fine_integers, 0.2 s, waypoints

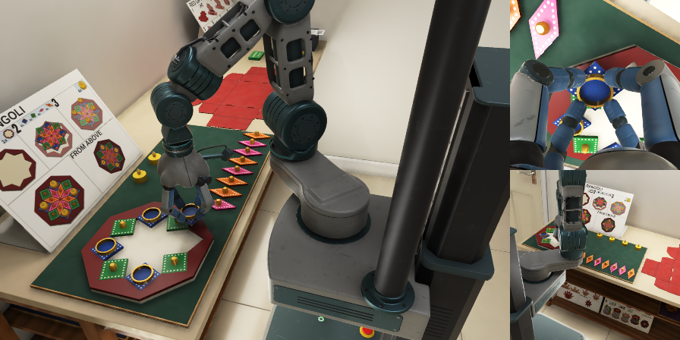R 377 50 72, 0 -1 -100, 31 95 0, 38, tips 0 -28 157, 28 0 157, 0 29 157, -29 0 157. Base. Camera 7 636 665, 27 -76 -59, -95 -31 -4
37726,4984,7209,4872,30985,-86,3770,0,-2773,15702,2795,0,15739,0,2897,15746,-2876,0,15726,0,0,0

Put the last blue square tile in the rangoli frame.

36964,8809,6165,5412,30981,5,2290,0,-1901,15351,1437,0,15148,0,1533,15201,-1617,0,15197,16,1,-2
